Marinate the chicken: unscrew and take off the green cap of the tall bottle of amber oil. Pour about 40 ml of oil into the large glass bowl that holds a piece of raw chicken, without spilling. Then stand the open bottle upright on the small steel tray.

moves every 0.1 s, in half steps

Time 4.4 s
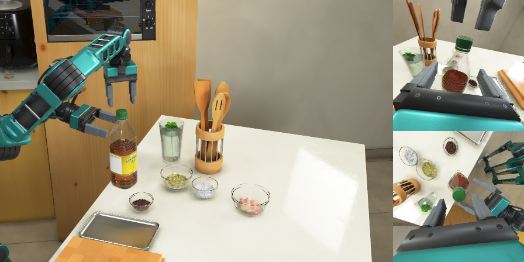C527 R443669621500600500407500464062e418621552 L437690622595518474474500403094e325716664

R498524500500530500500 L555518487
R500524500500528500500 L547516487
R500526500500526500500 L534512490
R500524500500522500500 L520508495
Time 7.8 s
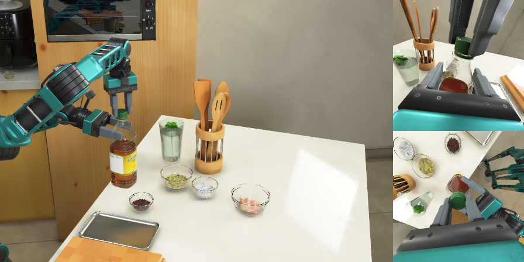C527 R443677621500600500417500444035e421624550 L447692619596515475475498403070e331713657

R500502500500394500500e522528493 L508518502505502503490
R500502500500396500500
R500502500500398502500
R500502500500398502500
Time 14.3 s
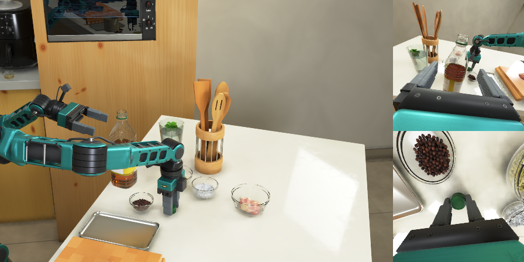C527 R485742581500600500541500591040e435666531 L425690625595517474474500404094e317720669

R500504500500500500500
hold
hold
hold
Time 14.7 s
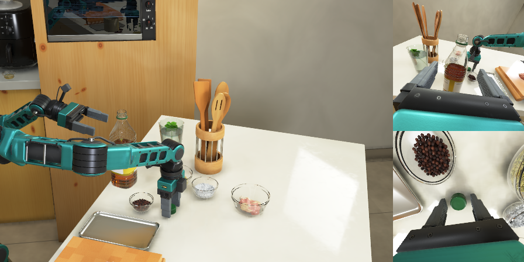C527 R485742581500600500541500591056e435666531 L425690625595517474474500404094e317720669

R500494500
R500488500
R500474500
R498458500
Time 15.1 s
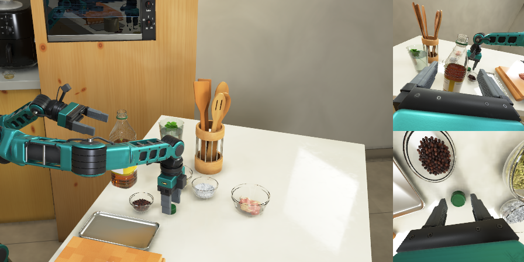C527 R485739581500600500541500591056e434666531 L425690625595517474474500404094e317720669

R495444503503500505500
R492438508506500510500
R485438517508500517538
R477440525510502525500
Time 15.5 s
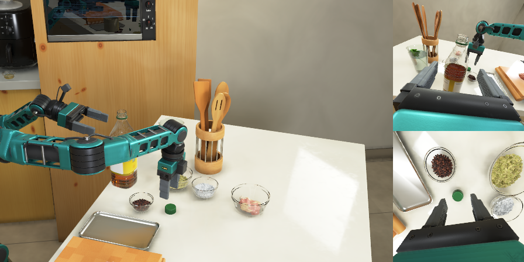C527 R483726583493600504541499591056e434664530 L425690625595517474474500404094e317720669

R472442528513502530500
R472444530514500533500
R471444532516500533500
R471444532516502533500
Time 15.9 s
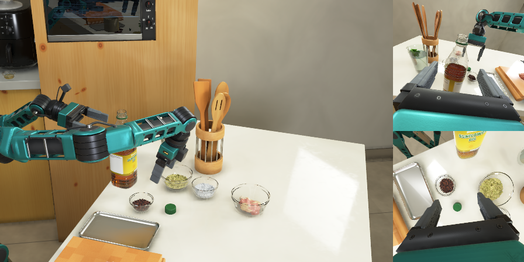C527 R476711591467593517542499591090e435658536 L425690625595517474474500404094e317720669

R469444531514502535500
R469446531514500535500
R471456534516500533500
R468472535516500533500
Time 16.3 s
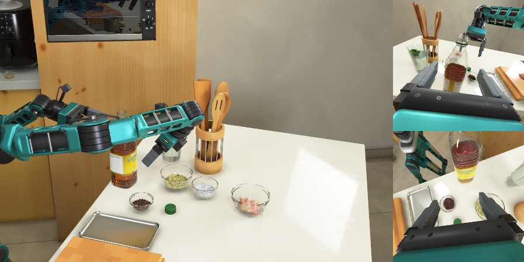C527 R469701598445579527543499590094e437656543 L425690625595517474474500404094e317720669

R466490537516500533500e509500531
R465510539514502535500e506500533
R465522541514502535500e508508535
R464530543516502533500e510518534
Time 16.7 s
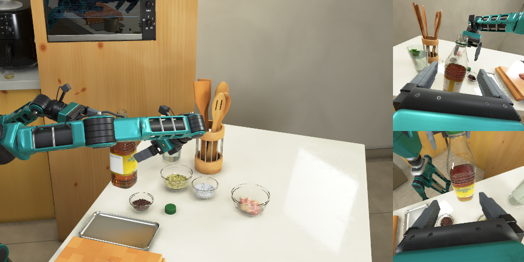C527 R461703607427558536544500590094e439657551 L425690625595517474474500404094e317720669

R467530539515502531500e509522531
R471526534513500528500e509526531
R477520527511500521500e507518531
R485514519507500514500e503506530
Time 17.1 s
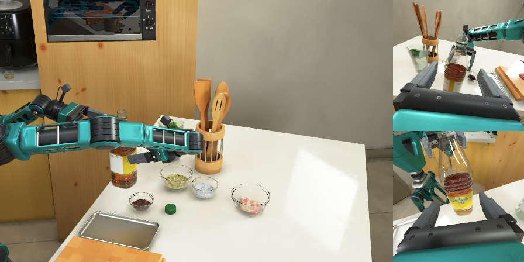C527 R456709614418540540544500590094e440661558 L425690625595517474474500404094e317720669

R493506511504500507500e500498523
Re499496510
hold
hold
hold
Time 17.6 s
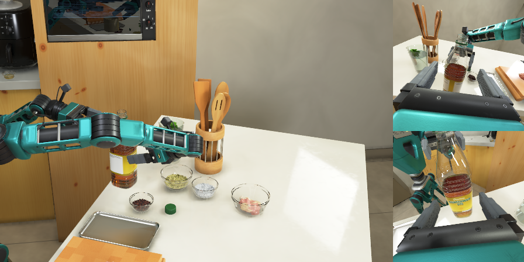C527 R455709615417538541544500590094e440661561 L425690625595517474474500404094e317720669

R495504503
R488506507500498500500
R476512514500496500500
R465518522
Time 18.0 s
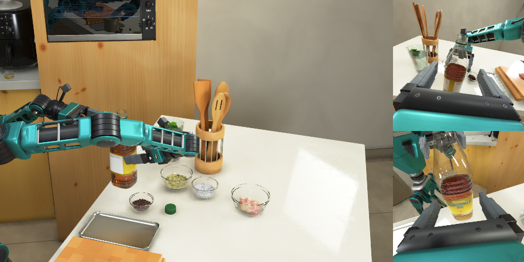C527 R451711617416538539542500591094e440660561 L425690625595517474474500404094e317720669

R454520525500498500500
R450522524
R458520518
R469514515
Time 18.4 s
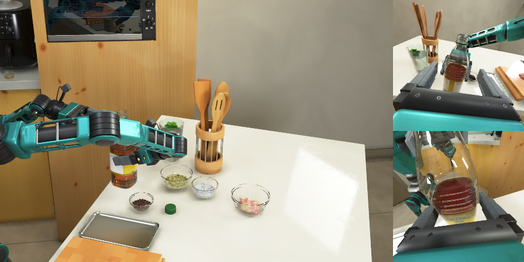C527 R442715622416538539542500591094e440658559 L425690625595517474474500404094e317720669

R479510509
R488506505
R495502503
hold
